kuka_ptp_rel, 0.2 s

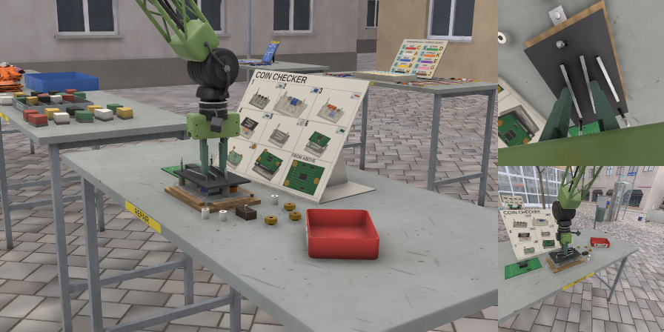R joints -6 41 99 0 40 -76, 877 83 906, 0 0 -100, -99 15 0, 32. Torso joints 603. Base. Camera 264 -1069 1245, 51 83 -24, 85 -52 0

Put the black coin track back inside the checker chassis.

PTP_REL {A1 0.00, A2 0.08, A3 -0.01, A4 0.01, A5 -0.03, A6 0.00}
GRIP(41.9)
